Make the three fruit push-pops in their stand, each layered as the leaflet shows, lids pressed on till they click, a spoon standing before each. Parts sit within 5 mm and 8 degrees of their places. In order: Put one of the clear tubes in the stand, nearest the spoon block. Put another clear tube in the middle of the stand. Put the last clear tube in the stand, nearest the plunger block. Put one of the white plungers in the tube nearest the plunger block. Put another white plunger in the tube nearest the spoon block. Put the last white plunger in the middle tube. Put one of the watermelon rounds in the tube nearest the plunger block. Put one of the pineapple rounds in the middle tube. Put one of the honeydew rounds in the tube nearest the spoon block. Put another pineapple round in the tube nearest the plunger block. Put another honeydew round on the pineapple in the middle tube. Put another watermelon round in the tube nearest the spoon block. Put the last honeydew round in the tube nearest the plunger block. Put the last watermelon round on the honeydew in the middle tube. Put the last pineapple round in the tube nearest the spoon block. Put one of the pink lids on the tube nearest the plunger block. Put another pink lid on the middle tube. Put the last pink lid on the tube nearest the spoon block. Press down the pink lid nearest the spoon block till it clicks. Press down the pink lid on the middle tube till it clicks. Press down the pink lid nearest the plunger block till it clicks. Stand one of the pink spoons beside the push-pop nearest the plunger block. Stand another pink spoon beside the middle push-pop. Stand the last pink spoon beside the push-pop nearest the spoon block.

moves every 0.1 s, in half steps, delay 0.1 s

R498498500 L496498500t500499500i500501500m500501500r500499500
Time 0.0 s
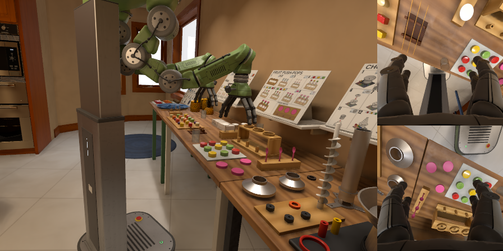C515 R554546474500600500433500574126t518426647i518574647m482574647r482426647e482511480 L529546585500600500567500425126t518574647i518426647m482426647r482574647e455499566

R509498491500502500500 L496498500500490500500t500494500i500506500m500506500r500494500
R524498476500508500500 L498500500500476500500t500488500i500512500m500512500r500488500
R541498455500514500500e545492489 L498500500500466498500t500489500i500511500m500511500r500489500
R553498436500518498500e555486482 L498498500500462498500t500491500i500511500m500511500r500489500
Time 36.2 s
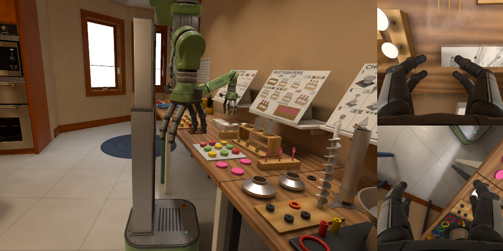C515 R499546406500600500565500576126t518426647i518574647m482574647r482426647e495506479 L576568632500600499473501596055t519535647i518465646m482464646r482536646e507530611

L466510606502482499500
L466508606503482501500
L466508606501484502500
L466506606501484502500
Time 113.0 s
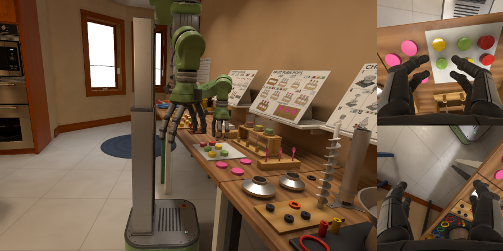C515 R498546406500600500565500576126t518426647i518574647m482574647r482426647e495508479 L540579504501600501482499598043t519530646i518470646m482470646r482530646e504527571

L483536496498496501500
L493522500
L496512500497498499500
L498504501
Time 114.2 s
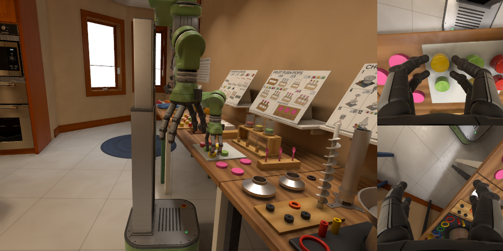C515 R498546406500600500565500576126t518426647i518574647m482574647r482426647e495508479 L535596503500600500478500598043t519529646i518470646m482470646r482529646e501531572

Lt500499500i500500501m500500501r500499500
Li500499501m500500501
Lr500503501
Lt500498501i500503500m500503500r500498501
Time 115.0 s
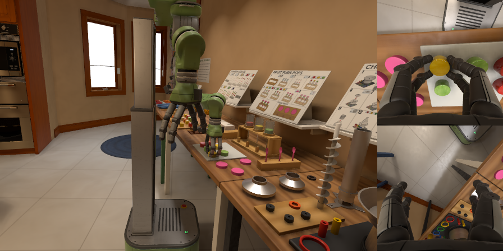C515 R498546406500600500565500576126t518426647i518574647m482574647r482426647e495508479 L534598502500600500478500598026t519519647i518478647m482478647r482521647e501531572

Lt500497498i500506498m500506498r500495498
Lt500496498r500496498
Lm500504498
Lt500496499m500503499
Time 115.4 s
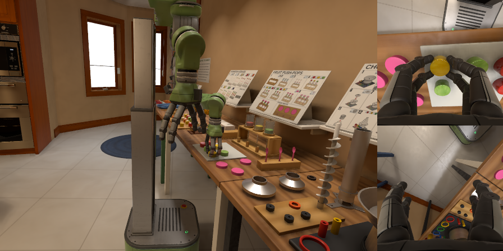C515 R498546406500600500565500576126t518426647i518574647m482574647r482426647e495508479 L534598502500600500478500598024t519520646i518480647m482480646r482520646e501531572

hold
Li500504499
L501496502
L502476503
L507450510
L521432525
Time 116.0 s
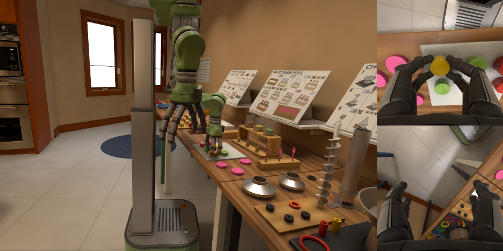C515 R498546406500600500565500576126t518426647i518574647m482574647r482426647e495508479 L535596503500600500478500598024t519519646i518479646m482480646r482519646e501531573

L536424541i500505499m500504499r500496499
L547424551t500496499i500506498m500505498r500495498
L553428556
L555434560r500495499
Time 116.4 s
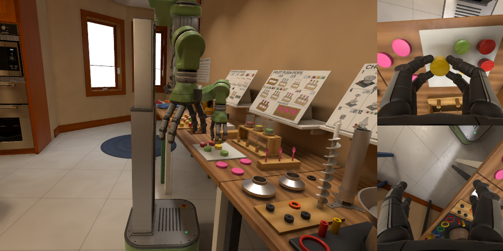C515 R498546406500600500565500576126t518426647i518574647m482574647r482426647e495508479 L542580510501600499478501598024t519519646i518479647m482480646r482519646e503531576

L558438560503500501500m500505499
L560440563
L561440565
L562444567
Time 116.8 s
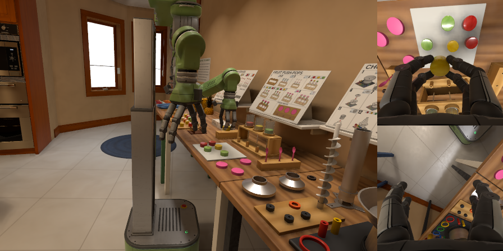C515 R499546406500600500565500576126t518426647i518574647m482574647r482426647e495508479 L555567523500600499478501598023t519519646i518480646m482480646r482519646e507528580

L562446567
L563448569
L565450570
L565454570i500504499m500504499r500496499
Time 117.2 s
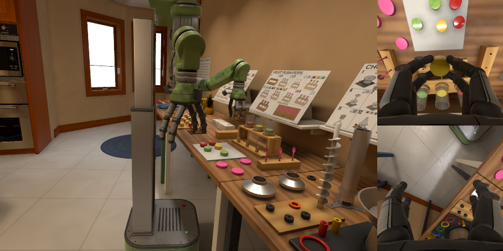C515 R499546406500600500565500576126t518426647i518574647m482574647r482426647e495508479 L568555537500600499478501598023t519519646i518480646m482480646r482519646e513520583

L566460572i500505499
L567468574i500504499m500503499r500497499
L567478574r500496499
L563496569t500497499r500497499
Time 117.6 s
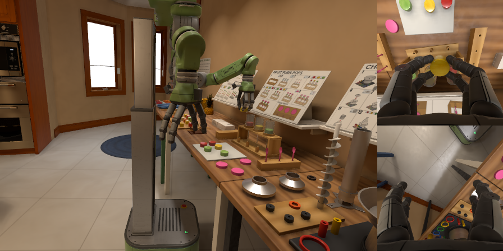C515 R499546406500600500565500576126t518426647i518574647m482574647r482426647e495508479 L583546552500600500478500598024t519519646i518479646m482480646r482519646e520512587

L556512561m500504499r500496499
L536522541t500496499i500505499
L517524522i500506498m500505498r500495498
L505518511i500505499m500504499r500496499
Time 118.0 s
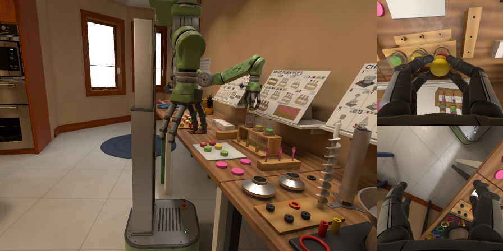C515 R499546406500600500565500576126t518426647i518574647m482574647r482426647e495508479 L595548565499600500478500598024t519519646i518479647m482480646r482519646e528511590

L500512504t500497499m500503499r500497499
hold
hold
hold
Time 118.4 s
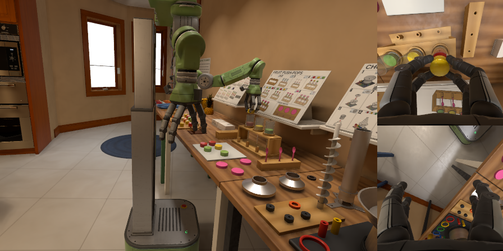C515 R498546406500600500565500576126t518426647i518574647m482574647r482426647e495508479 L596551566500600500478500598024t519519646i518479647m482480646r482519646e528514591

hold
L497510502
L498522501
L498520501
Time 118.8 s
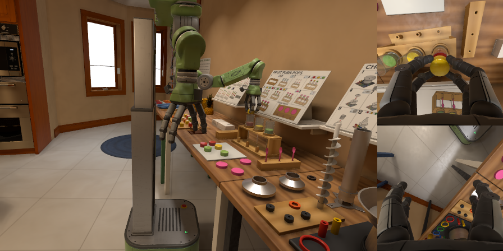C515 R499546406500600500565500576126t518426647i518574647m482574647r482426647e495508479 L596553566500600500478500598024t519519646i518479647m482480646r482519646e528515591

L498512501t500498499i500504498r500498499e498502501
L498506504t500499500i500501500m500501500r500499500e498496501
L497502502t500501500i500499500m500499500r500501500e500498500
Lt500501500i500498500m500498500r500501500e502500499
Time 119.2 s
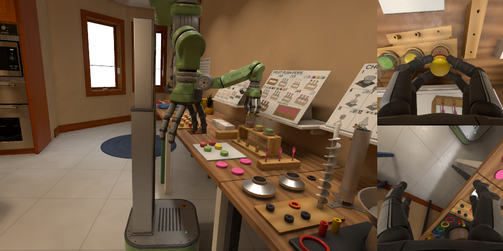C515 R499546406500600500565500576126t518426647i518574647m482574647r482426647e495508479 L597556566500600500478500598025t519520647i518479647m482480646r482520646e527516591

Lt500502500i500498500m500498500r500502500
Lt500502500i500497500m500497500r500503500
Lt500506500i500495500m500494500r500506500
Lt500507500i500495500r500507500
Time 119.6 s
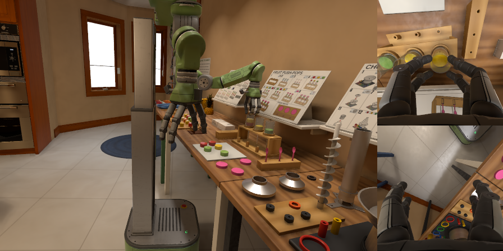C515 R499546406500600500565500576126t518426647i518574647m482574647r482426647e495508479 L597556566500600500478500598030t519522647i518476647m482477646r482522646e527516591

Lm500496500
hold
hold
Lt499500500
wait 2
L491478494500504500500t500502500i500498500m500498500r500501500
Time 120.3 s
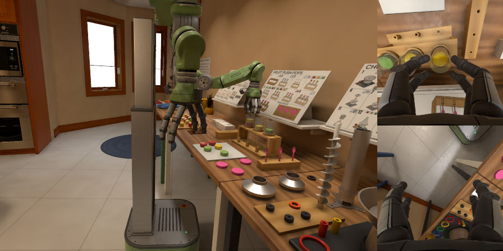C515 R499546406500600500565500576126t518426647i518574647m482574647r482426647e495508479 L597556566500600500478500598041t518528647i518472647m482472646r482529646e527516591

L480458480500508500500
L459462455500512500500r500501500
L442478433500514500500
L434498421500518500500
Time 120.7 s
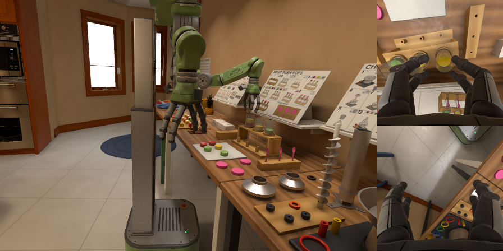C515 R499546406500600500565500576126t518426647i518574647m482574647r482426647e495508479 L592550561500600500483500599044t518530647i518470647m482470646r482529646e525513589

L434516421500520500500
L436532423498522501500
L438540426498524501500
L439544428498524501500
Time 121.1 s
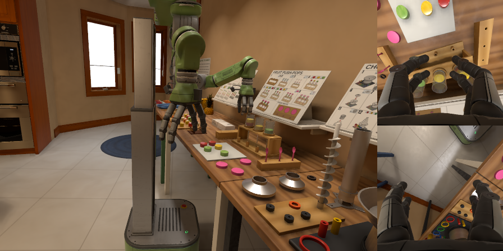C515 R498546406500600500565500576126t518426647i518574647m482574647r482426647e495508479 L578553543501600500498500600044t518530647i518470647m482470646r482530646e518516584

L439548428498524501500
L440552429498524501500
L441556431500522500500
L445560433499520498500
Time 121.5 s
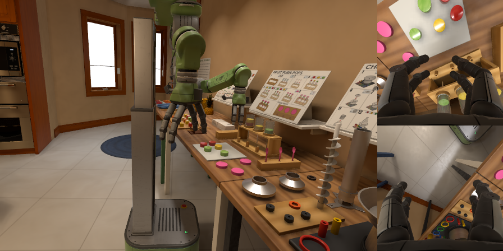C515 R499546406500600500565500576126t518426647i518574647m482574647r482426647e495508479 L565563527500600501517499599045t518530647i518470647m482470646r482530646e513522579

L447564437497520499500
L454568447497518499500
L462566456497516499500
L474554471497512499500
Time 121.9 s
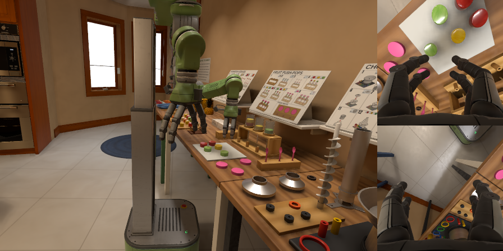C515 R498546406500600500565500576126t518426647i518574647m482574647r482426647e495508479 L554578513500600501531499595045t518530647i518470647m482470646r482530646e509526574

L487538487497506499500
L495524496
L497514499498502501500
L498506501
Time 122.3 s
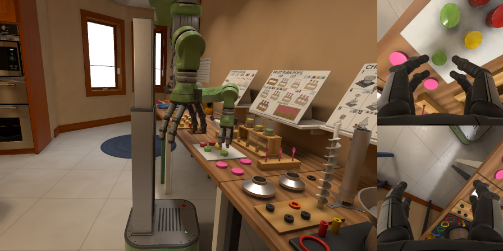C515 R498546406500600500565500576126t518426647i518574647m482574647r482426647e495508479 L551587508500600501536499593045t518530647i518470647m482470646r482530646e508527572

hold
hold
hold
L500516500
L500532500
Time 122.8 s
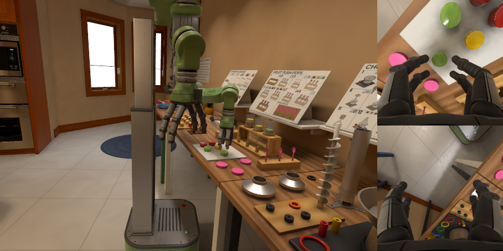C515 R498546406500600500565500576126t518426647i518574647m482574647r482426647e495508479 L550588508500600500537500593045t518530647i518470647m482470646r482530646e508527572

L500538500
L498536501t500497500i500503500m500502500r500498500
L499526503t500496499i500505499m500505499r500495499
L498516504t500498500i500502500m500502500r500498500
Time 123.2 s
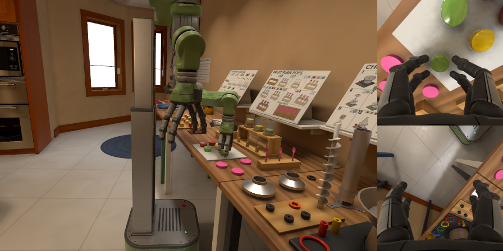C515 R499546406500600500565500576126t518426647i518574647m482574647r482426647e495508479 L551596508500600501537500593043t518530647i518470647m482470646r482529646e508528572

Lt500497499i500504499m500504499r500496499
L498500501t500500501i500499500m500499500r500501500
hold
Lt500499501i500502501m500501501r500499501
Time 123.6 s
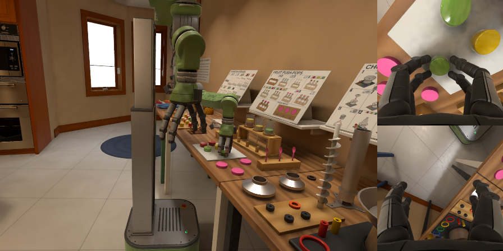C515 R498546406500600500565500576126t518426647i518574647m482574647r482426647e495508479 L551598508500600500537500593038t518527647i518473646m482473646r482526646e508528572

Lt500494500i500508501m500508501r500492501
Li500510500m500511500r500490500
Lt500494500i500506500m500505500r500495500
Li500502500m500502500
Lt500496498i500506498m500505498r500494498
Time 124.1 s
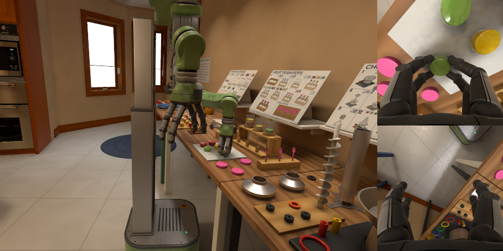C515 R499546406500600500565500576126t518426647i518574647m482574647r482426647e495508479 L551598508500600500537500593026t518522647i518480647m482480647r482520647e508528572

Lt500495498i500508497m500507498r500492498
Lt500497498i500507497m500505498r500495498
Lt500498499i500505498
hold
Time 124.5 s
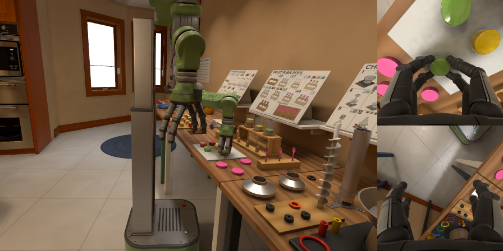C515 R499546406500600500565500576126t518426647i518574647m482574647r482426647e495508479 L551598508500600500537500593022t518520646i518481646m482481646r482519646e508528572

hold
L502474503
L508446509
L522426519500498500500t500497499m500504499r500495499
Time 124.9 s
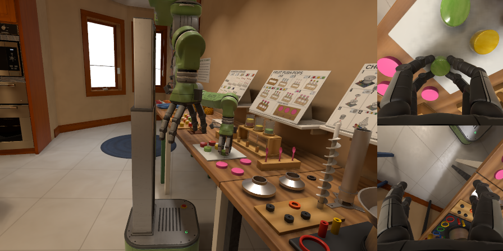C515 R499546406500600500565500576126t518426647i518574647m482574647r482426647e495508479 L551596508500600500537500593022t519520646i518482646m482482646r482519646e508528572

L536414529500496500500t500496499i500505499m500505499
L548412538500494500500
L556416542500494500500r500495498
L560420545503494501500
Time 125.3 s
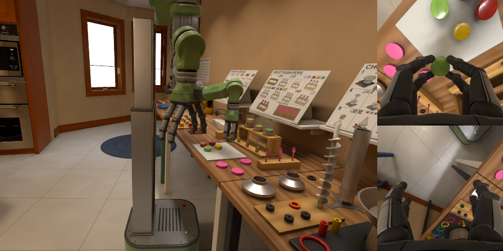C515 R498546406500600500565500576126t518426647i518574647m482574647r482426647e495508479 L558579514500600499535501594022t519520646i518482646m482482646r482518646e510526574

L564422547503494501500
L565426549503494501500
L566430550502494499500
L570432553500494500500
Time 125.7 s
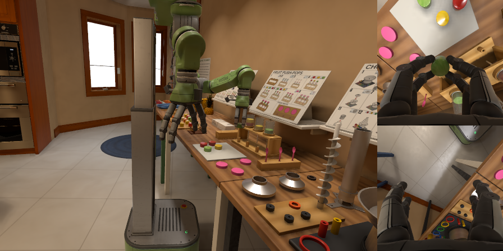C515 R499546406500600500565500576126t518426647i518574647m482574647r482426647e495508479 L572562523500600500530500595021t519519646i518482646m482482646r482518646e518520575

L571438554500494500500
L575446556502494499500
L576456558503496501500
L575478556500496500500e548462512
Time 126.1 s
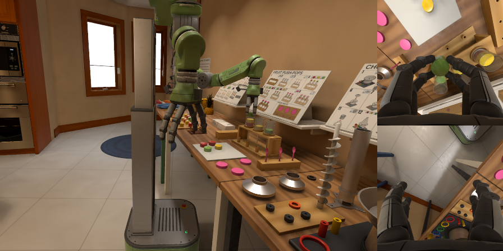C515 R499546406500600500565500576126t518426647i518574647m482574647r482426647e495508479 L588549535500600499526500597021t519519646i518482646m482482646r482518646e528511577

L568500554500496500500e540476514
L547516539e526494511
L526522521501498497500
L509520511
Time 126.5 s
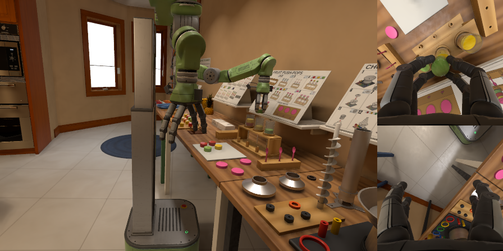C515 R499546406500600500565500576126t518426647i518574647m482574647r482426647e495508479 L602548545499600500524501597021t519519646i518482646m482482646r482518646e537505580

L500512504
L497506502
L498500501
hold
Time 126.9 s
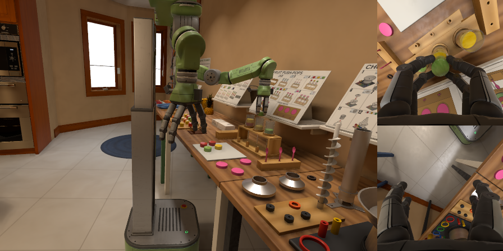C515 R498546406500600500565500576126t518426647i518574647m482574647r482426647e495508479 L604551546500600500523500597021t519519646i518482646m482482646r482518646e537507580

hold
L498512504
L497522502
L498520501
